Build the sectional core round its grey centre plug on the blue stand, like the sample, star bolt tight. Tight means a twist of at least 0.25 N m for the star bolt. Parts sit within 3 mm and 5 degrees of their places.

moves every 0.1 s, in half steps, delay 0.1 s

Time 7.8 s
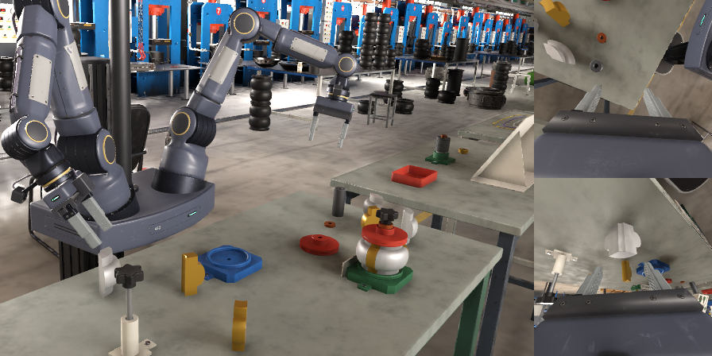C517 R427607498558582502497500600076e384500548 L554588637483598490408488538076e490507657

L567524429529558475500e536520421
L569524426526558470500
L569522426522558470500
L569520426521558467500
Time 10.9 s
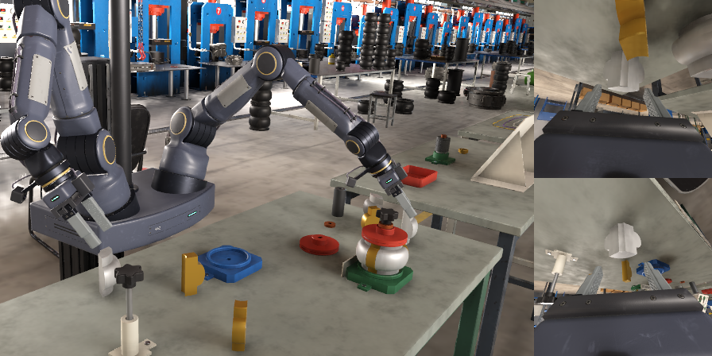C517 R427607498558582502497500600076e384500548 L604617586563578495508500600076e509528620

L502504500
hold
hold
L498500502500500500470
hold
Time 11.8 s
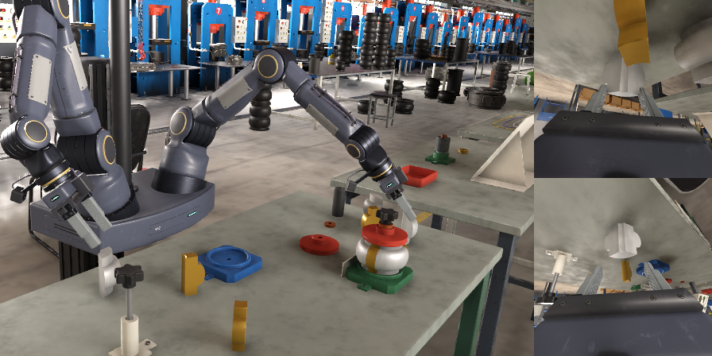C517 R427607498558582502497500600076e384500548 L604618586563578495508500600058e509529620

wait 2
L496460499500506500500
L491420496500512500500
R497498504 L476388487500520498500
L454386475500526498500
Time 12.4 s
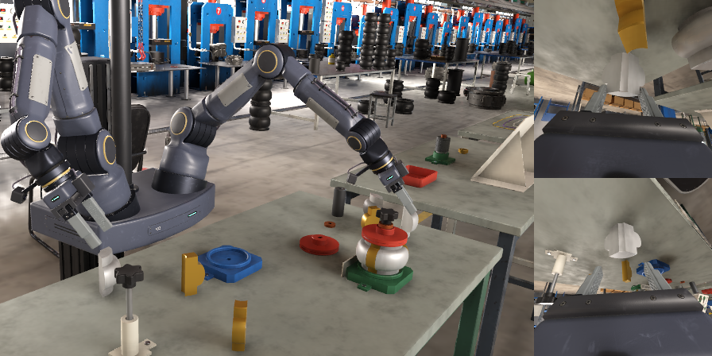C517 R427607498558582502497500600076e384500548 L603608585562578491514500599058e506522627

L428400460498528500500
L408418449498530500500
L393448442500530500500
L386468437500528500500
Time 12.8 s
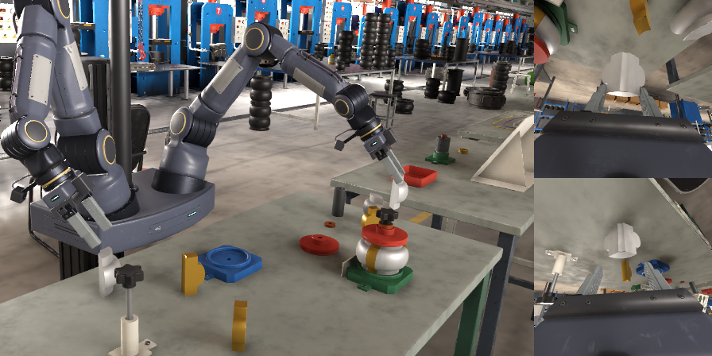C517 R427607498558582502497500600076e384500548 L590590578559578480532500595058e498514635

L380486436500528500500
L380496436500530500500
L380506436500530500500
L382514438498528500500
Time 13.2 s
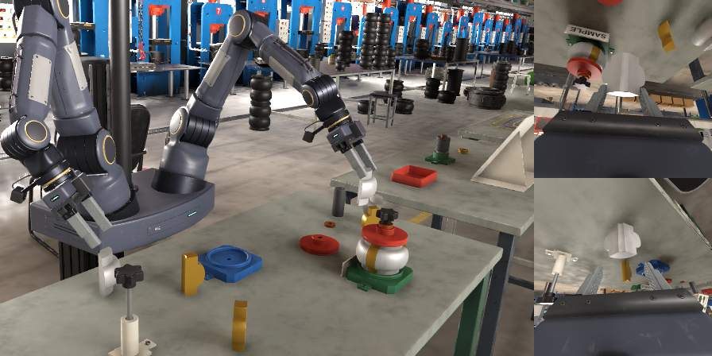C517 R427607498558582502497500600076e384500548 L562587562553578466554500584058e486506637

L383518441498528500500
L383520441500530500500
L382522438500530500500
L380524438500530500500e481498474
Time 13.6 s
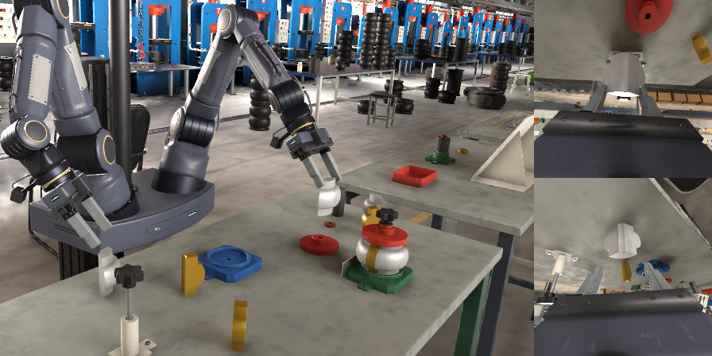C517 R427607498558582502497500600076e384500548 L541590551546578457568500573058e482505635

L379524440500530500500
L383522443500528500500
L383524443500528502500
L385526443500528502500
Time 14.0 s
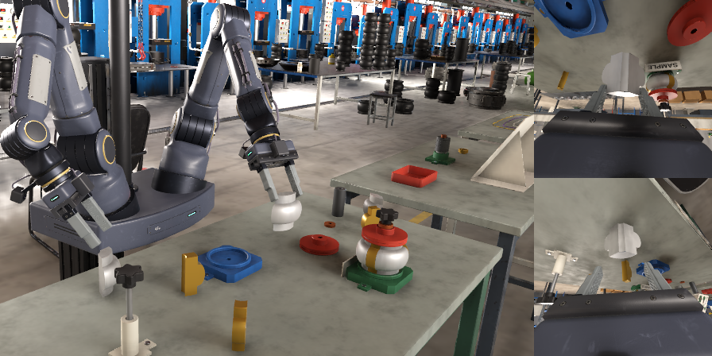C517 R427607498558582502497500600076e384500548 L516596537536578448583500556058e477504628

L398526449498526500500
L418526460498522500500
L449528478
L477528491500504500500
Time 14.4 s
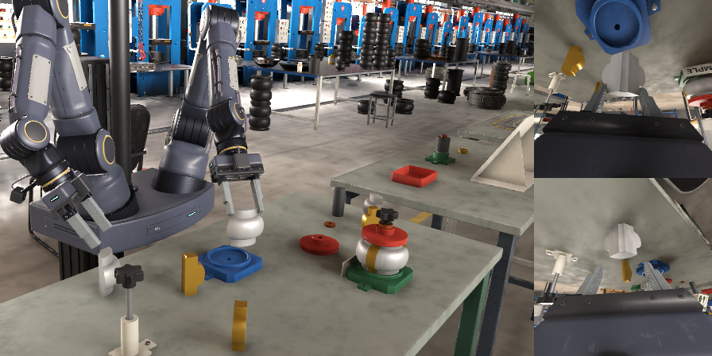C517 R427607498558582502497500600076e384500548 L495602525525578442591500540058e471506619

L494516501
hold
hold
hold
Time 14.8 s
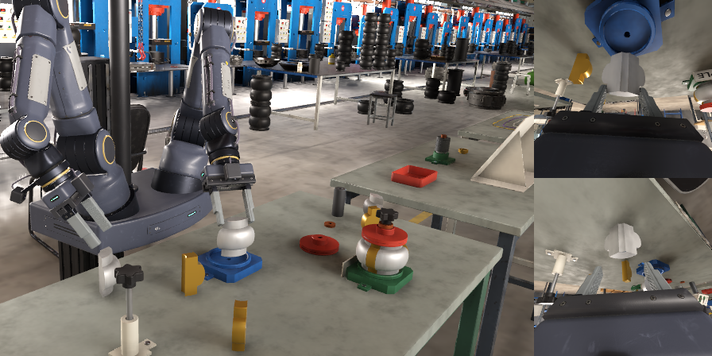C517 R427607498558582502497500600076e384500548 L492607524524578442592500539058e468507615

R506516503 L499508506498500500500
R509534504 L497518507
R511542504 L497520506
R510538502 L499516504
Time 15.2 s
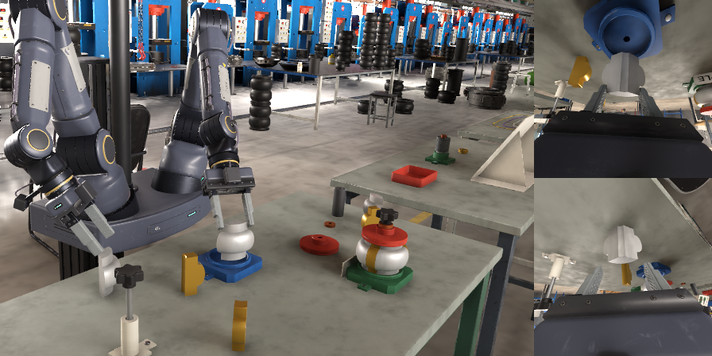C517 R429613498558582502497500600076e383502542 L491610524524578442592500539058e465508612

R509528504 L499514504
R505516505 L500508502
L500504500
R500500502
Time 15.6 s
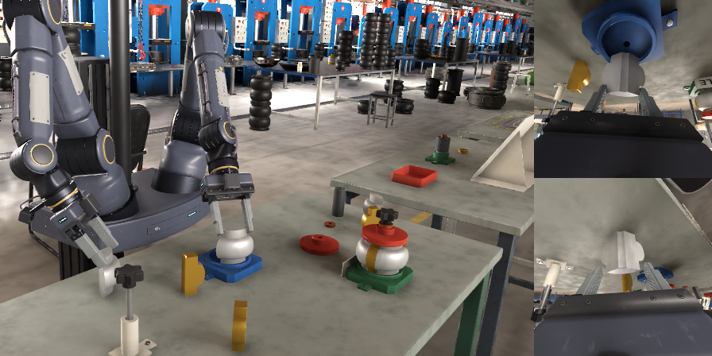C517 R430618499558582502496500600076e383503537 L492613524524578442592500539058e463509609

hold
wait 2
R500498502500500500471 L500500502500502500510
L500500502500502500508
hold
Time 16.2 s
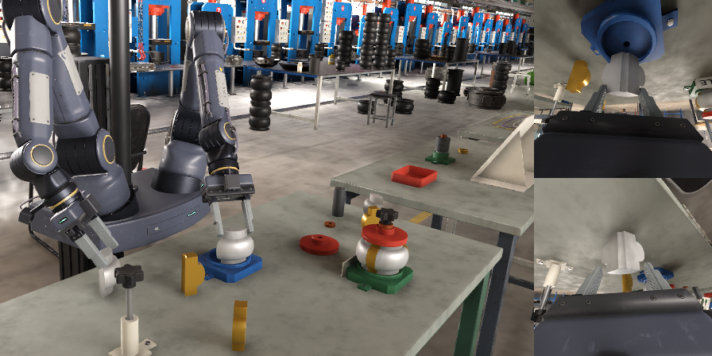C517 R430618499558582502497500600076e383503537 L492613524524578442592500538058e463509609

hold
R499498504
hold
hold
L499498504
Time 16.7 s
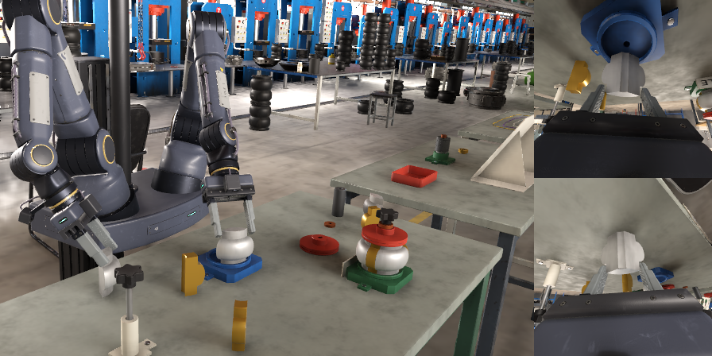C517 R430618499558582502497500600058e383503537 L492613524524578442593500538066e464509609

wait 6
R499496504
hold
hold
hold
R505462505500492500500 L506466509
R516430513500484500500 L519436520498498500484
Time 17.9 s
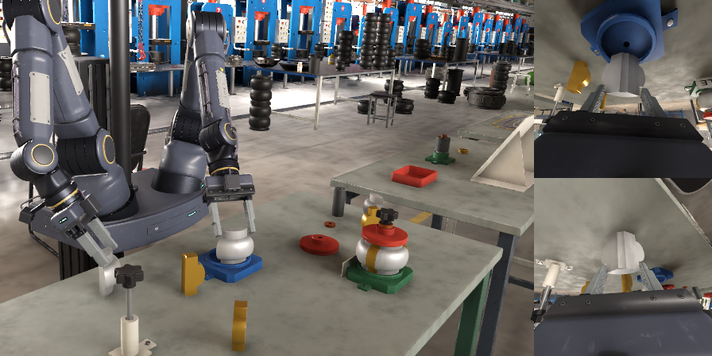C517 R431616499558582504495499600058e383503539 L492611524524578442593500538066e465508612

R546414535498474500500 L545434550
R575418553498466498500 L571456575500498500500
R598432564500462498500 L589472589500498500500
R603448565500464500500 L589484589500498500500
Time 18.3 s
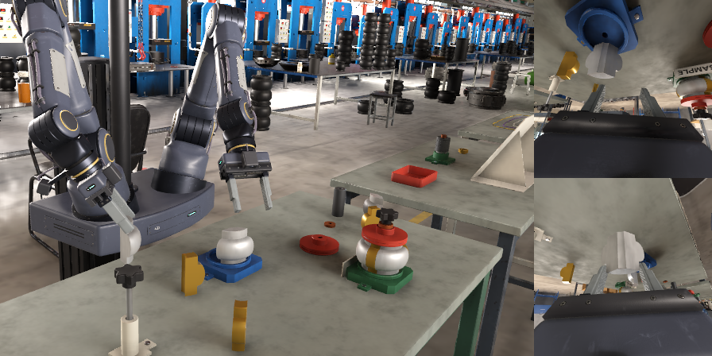C517 R445599508555582516472500596058e382500550 L506600538525577441592501539050e478504631

R605456569500462500500 L587492588500498500500
R605458569500462498500 L586496590500496500500
R607458570500462498500 L590498593
R605458567500464498500 L588500591500498498500
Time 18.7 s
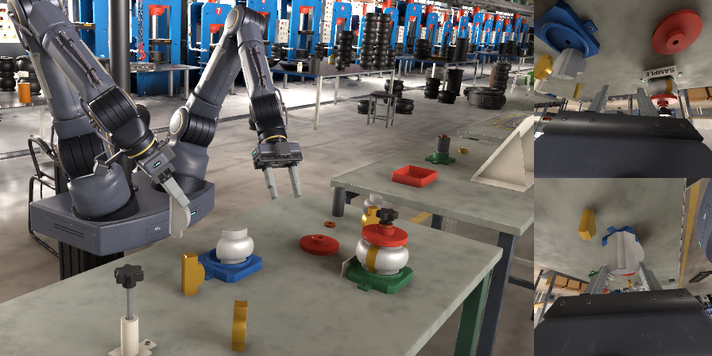C517 R467591523548582531447500584058e383502542 L524599557526577442591501541050e489506650

R607460568500464498500 L590500591
R603468567502462498500e555534405 L590502591500496500500
R588506560502466498500e572544404 L590504591
R570546546500472498500e580548412 L592504591
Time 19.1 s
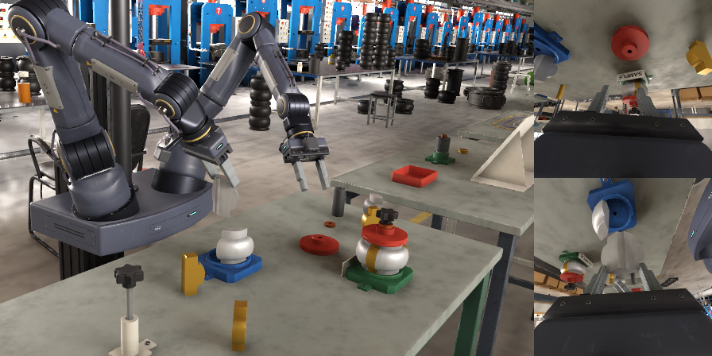C517 R487585535539582542428499569058e390506528 L541600573527577442590500543050e494510663

R538576526500484498500 L590504591498498498500
R511586508500494498500 L590504593498496498500e522540565
R496574501 L588506593
R494552499 L590506591500496500500
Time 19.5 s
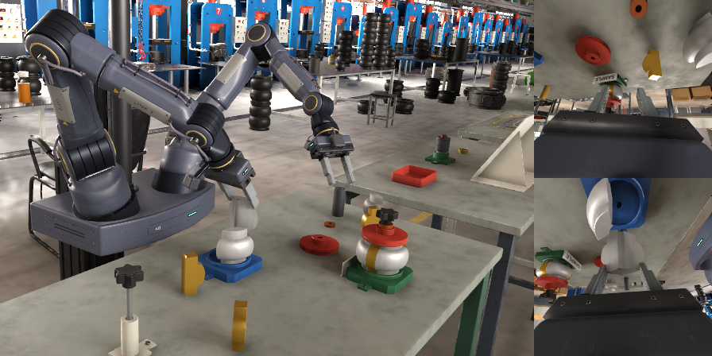C517 R494603540536581546421500561058e405517512 L562601595528576442590500544050e500520681

R496524499 L591508589
L589508589
L578510578500498500500
L562512559
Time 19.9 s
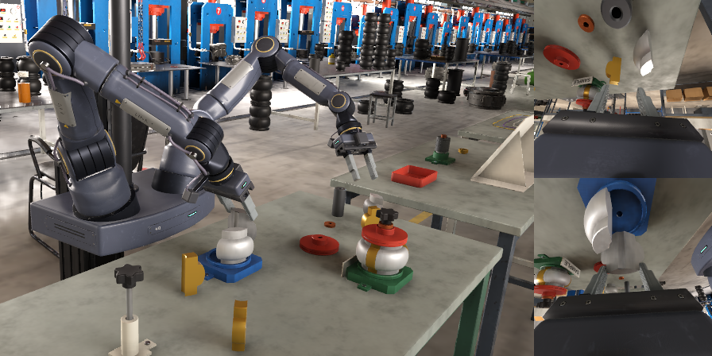C517 R494607540536582546421500561058e406518511 L579602611529576442589501545050e503527688

L541520532500498498500
L520526510
L505516497
hold
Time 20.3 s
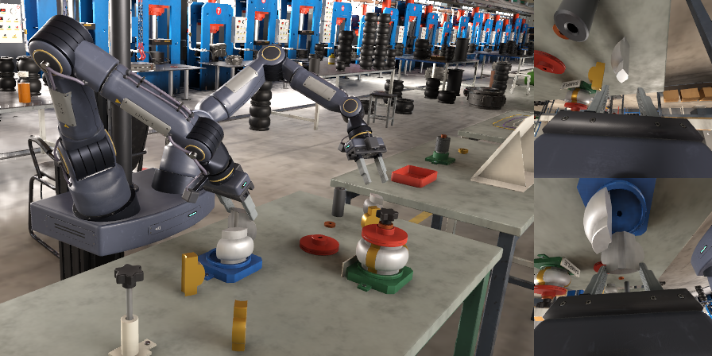C517 R494607540535582546421500561058e406518511 L587607617529576442589500546050e508534691

L498498500
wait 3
R496498497 L496498499
hold
R496498497 L496496499
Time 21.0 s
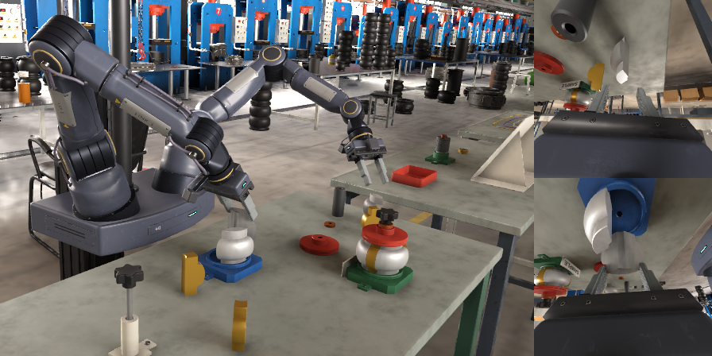C517 R494607540535582546421500561058e406518511 L587607616530576443589500546050e508534691

hold
hold
hold
R496506501 L499518494
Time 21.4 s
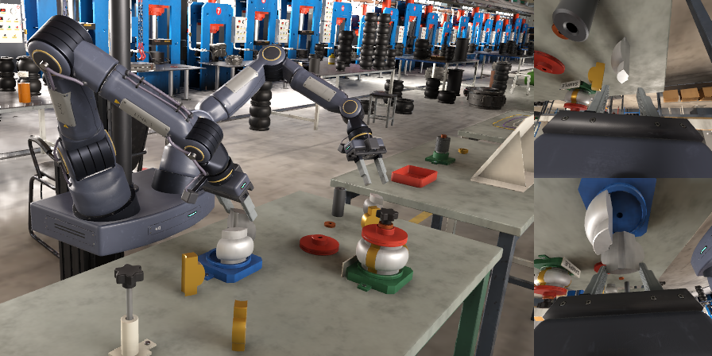C517 R494607540535582546421500561058e406518511 L586607616530576443589500546050e508534691

R494516501 L502536488
R496520501 L503542486
R496518501 L503538486
R498514502 L500526492500498500500
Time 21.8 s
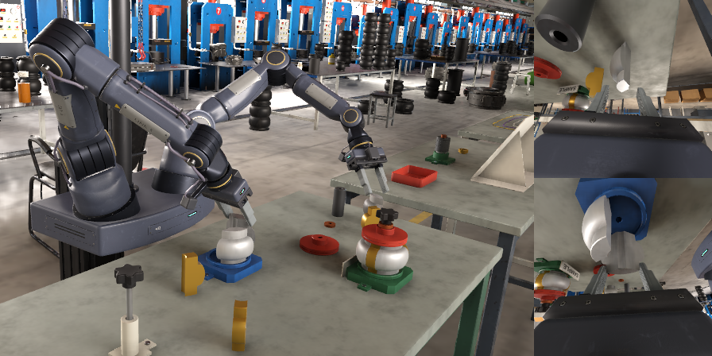C517 R494611540536581546421500561058e408519509 L587615614530576442589500546050e512538689

R498510502 L499516496
R500504502 L498506498
R500500500
hold
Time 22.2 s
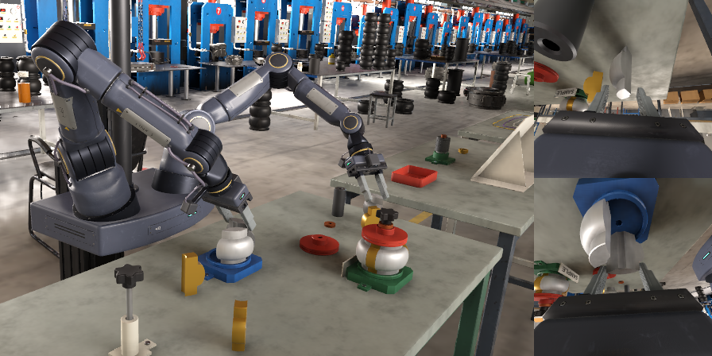C517 R494613540535582546421500561058e409520508 L588618613530576443588500547050e513539689

R498498500
R498500502500500500510 L498498500500500500463
R498500502500500500508
hold
hold
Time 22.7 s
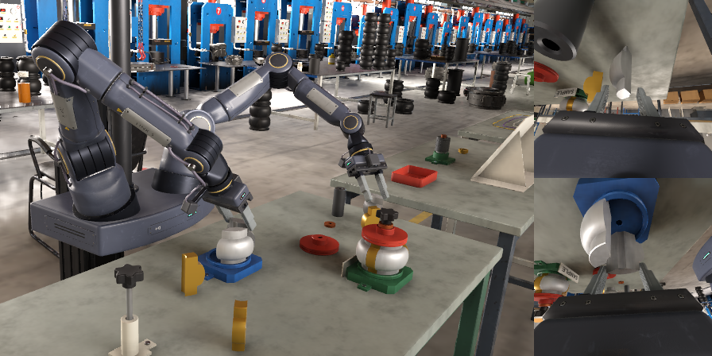C517 R494613540535582546421500561065e409520508 L588618613530576443588500547044e513539689

R498500500
hold
hold
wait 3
R496472499498494502500 L493460497500504500500
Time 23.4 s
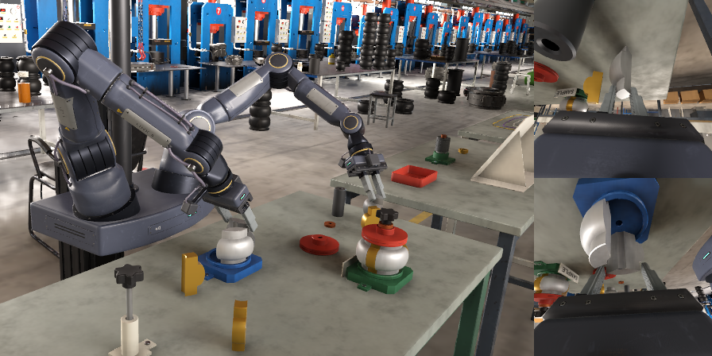C517 R494613540535582546421500561066e409520508 L588618613530576443588500547024e513539689

R493444495495486503484 L485420491500508500500
R478436477484468507500 L468392477500510498500
R464448456475450511500 L445394461500512500500e462450495
R453466436471440515500 L424406442498516500500e461452490
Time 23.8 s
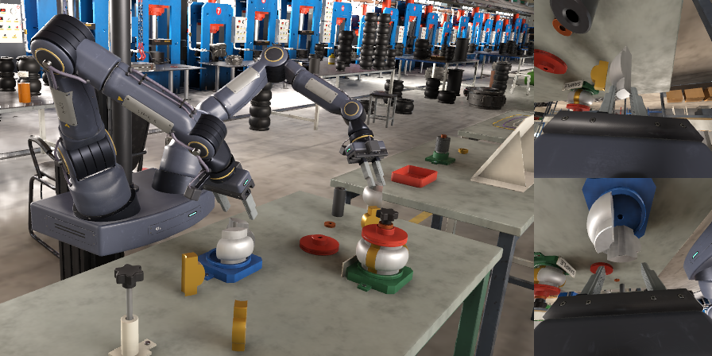C517 R491603537525586544412501548051e407516513 L583602610527577442591500542024e507530688

R449484425469440512500 L413424436498516500500e462454486
R448500421468440508500 L404440428500516500500
R449504419467438504500 L400450428500514500500
R451510417465438499500e486500497 L396460425498516500500
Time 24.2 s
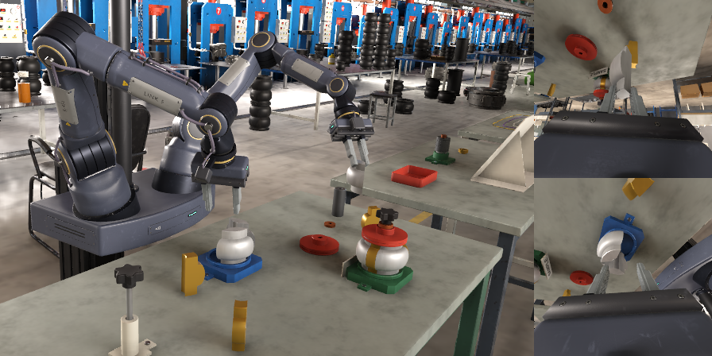C517 R482600522502596529400500505050e407516513 L565588596520577439595500531024e498520684

R453510417466440495500e475498501 L396466425498516500500
R458514424469442494500 L395472424500516500500
R464518434473448493500 L395474422500516500500
R478526457483468495500 L396478425500514500500
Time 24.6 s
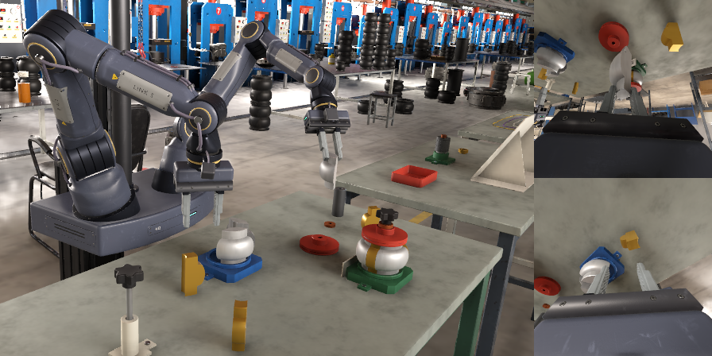C517 R473602507498600508406500467050e403515513 L546582581514576437598500522024e494515680

R488532479493486497500 L395482424500514500500
R495522495 L395484424498516500500
L393486424498516500500
L395490424500516502500
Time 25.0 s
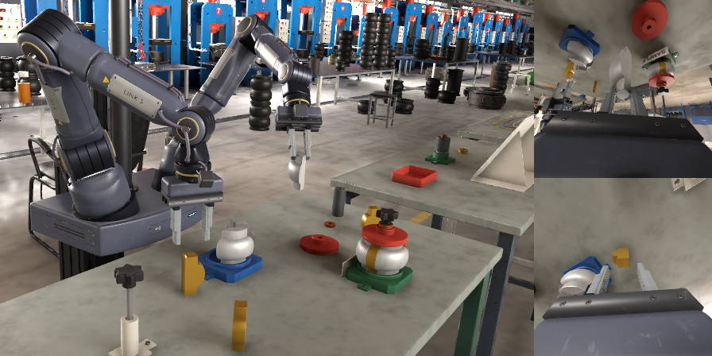C517 R471608500500600500412500453050e401515513 L521579563506576436600500509024e493511670

L396492425500514500500
L396498425500514500500
L394504426498516500500
L394518426498516502500e520506420
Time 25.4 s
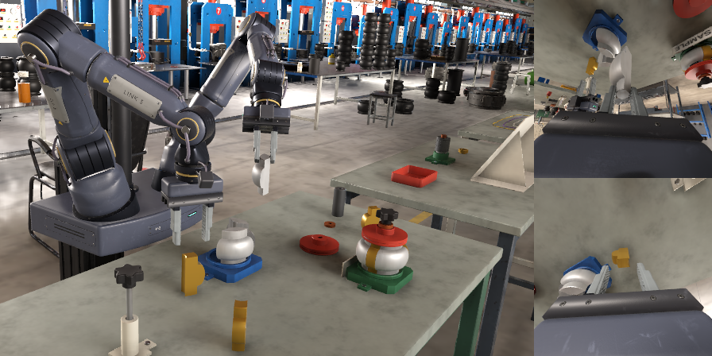C517 R470608500500600500412500453050e401515513 L500578546499577436600500499024e495510657

L402534430500516500500
R500500502 L428564449500512500500
L455590471500510500500
L479594492
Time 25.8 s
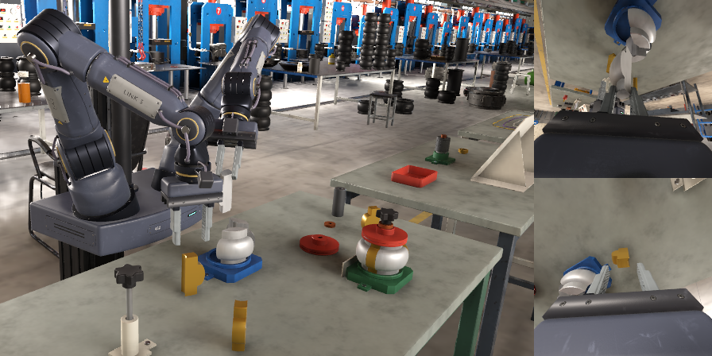C517 R470608500500600500412500453050e401515513 L482589533493577436599500489024e498512639

L494584501
L499558504
L499542506
L501518504
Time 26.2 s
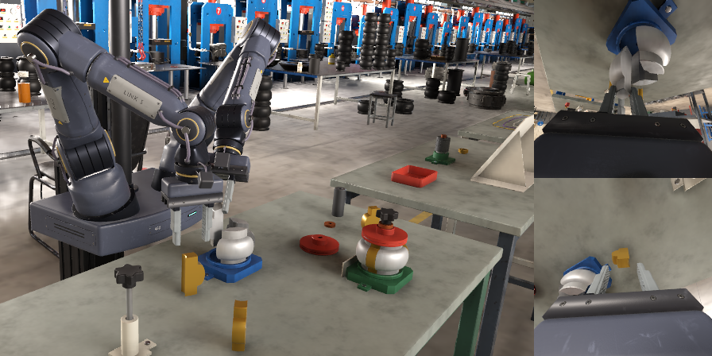C517 R471608500500600500412500453050e401515513 L480605531492577436599500487024e497514630

hold
hold
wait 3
R499498504 L499498504
L501498506
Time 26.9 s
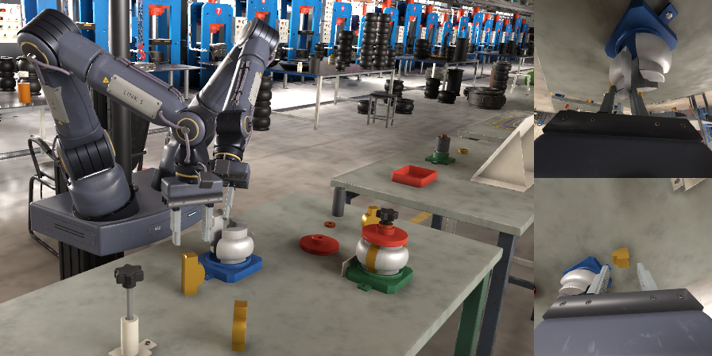C517 R471608500500600500412500453050e401515513 L481607532492577437599500487024e497514630

hold
R499498504
hold
hold
R500518502 L498506502498500502500
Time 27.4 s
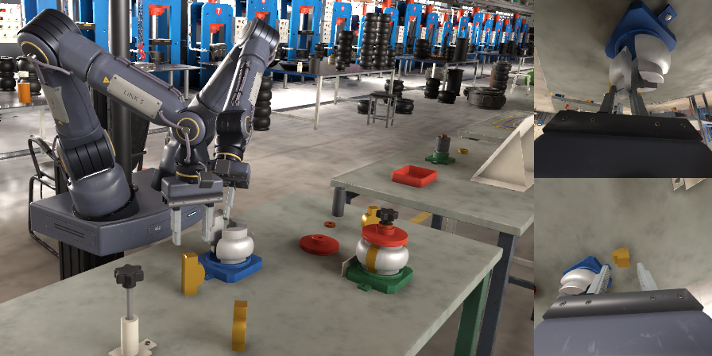C517 R471608501500600500412500453050e401515513 L481607532492577437599500487024e497514630

R499536504 L495516503
R497544504500498500500 L495520503
R497540504 L498516502498500500500
R498530502 L498512502
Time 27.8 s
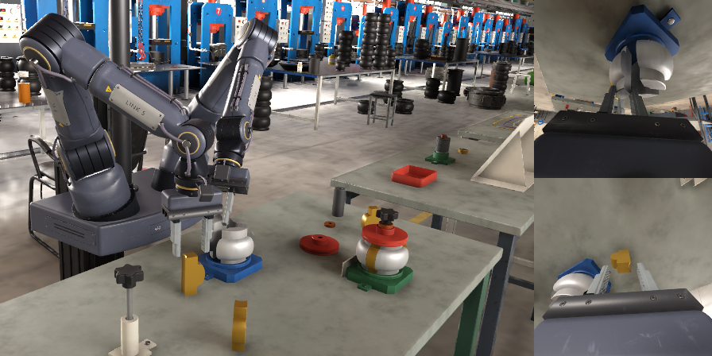C517 R470616501500600500412500453050e403517511 L480611532491576436599501487024e496514628

R500518502 L497510504
L495506503
hold
hold
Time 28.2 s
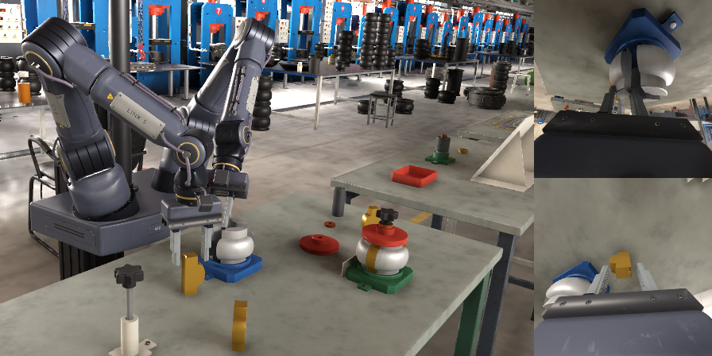C517 R470619501500600500412500452050e404519509 L480613532492576435599500488024e494513625

hold
R500498502498500500465 L497500504500500500511
hold
R497498504500500500500
hold
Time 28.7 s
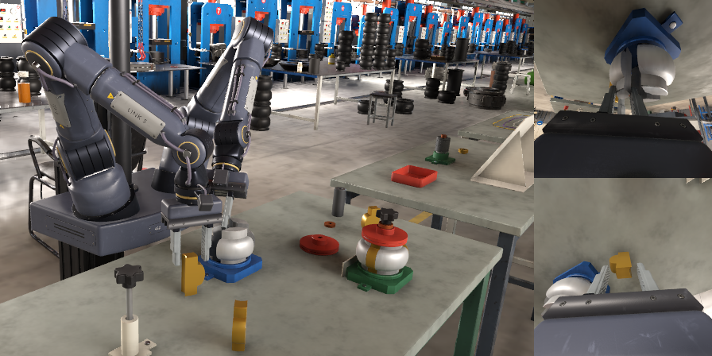C517 R470619501500600500412500452050e404518509 L480613532492576436599500488035e493513625

R500498502
hold
hold
hold
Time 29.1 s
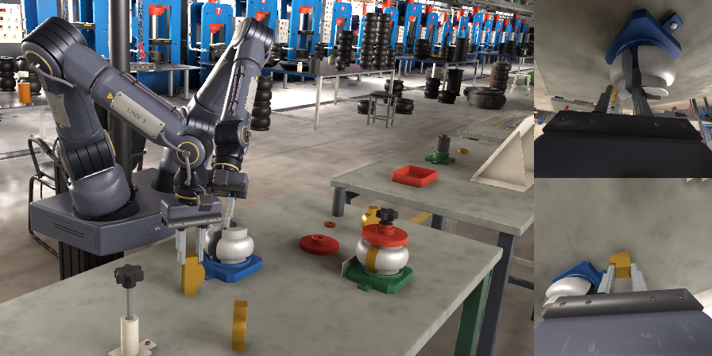C517 R470619501500600500412500453027e404518509 L480613532492576436599500487035e493513625

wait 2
R500466502500506500500e488492508 L509466506502498500500
R503430505500514500500e479480524 L524434515506496499515
R509394516498526498500e478468539 L562434539515492499500
R519376528498534500500 L597456558521488498500
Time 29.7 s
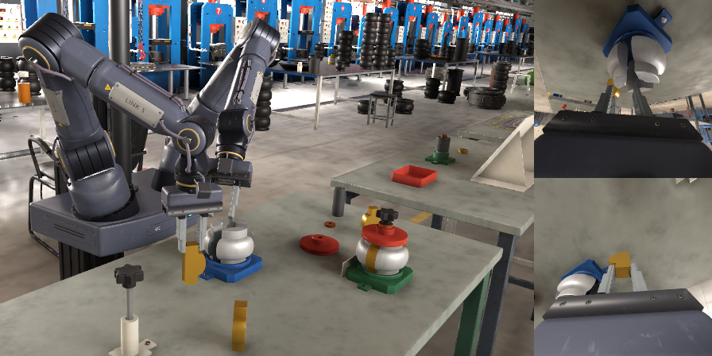C517 R471607502500600500408500462027e401515514 L486604535494579439600500491043e500514636

R537380548500538500500 L618474566523486498500
R556402568500540500500 L622488566523486498500
R571438587500540500500 L620496566524486501500
R579464597500538498500 L621498568524484501500
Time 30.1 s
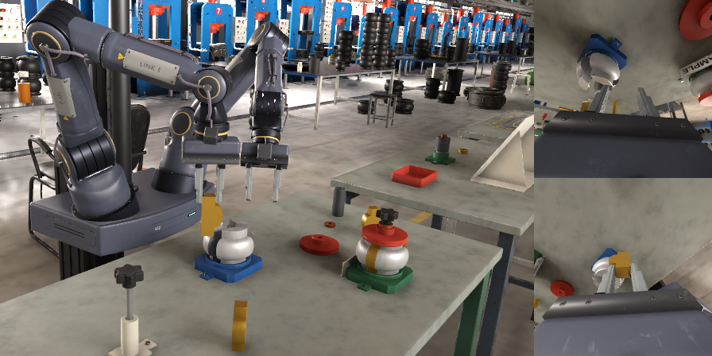C517 R482587515499600500401499490027e406511519 L511600549500589454600501501050e505517648

R575488594500536498500 L619500568524484501500e520518522
R565500582500532498500 L621502570524484501500
R539518550500520500500 L617504568524486501500
R516528523e528514491 L619504568524486501500
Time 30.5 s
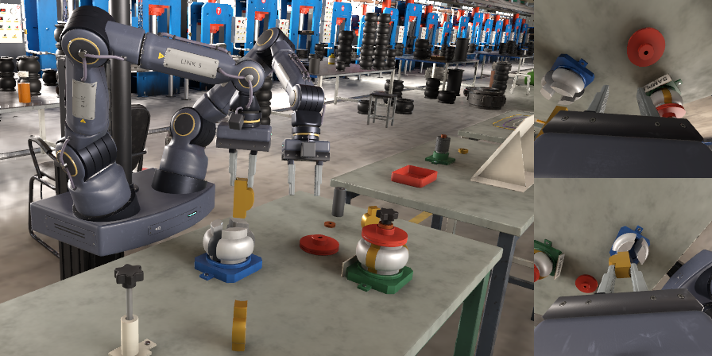C517 R495587531500600500401500510027e417513520 L534600562503595468599501511050e508520652

R499520504 L616504565524484503500
L617506568524484503500
R498496500 L615508567524486503500
L615508567524486503500
